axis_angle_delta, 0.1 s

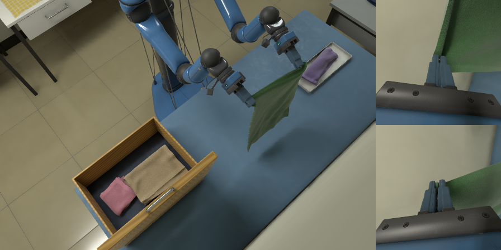R 780 -185 1377, 93 8 -36, -36 0 -93, 7. L 779 73 1379, 93 -14 -35, -35 0 -94, 3. Base. Camera 1135 -679 2425, -37 22 -90, 63 77 -7

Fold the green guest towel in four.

right position: 1.5 -0.1 -0.3; rotation: 0.74 0.67 -0.01 0.3; gripper: 0.7
left position: 1.5 0.2 -0.5; rotation: 0.20 0.57 0.80 0.7; gripper: 0.0
base: 0.0 0.0 0.0
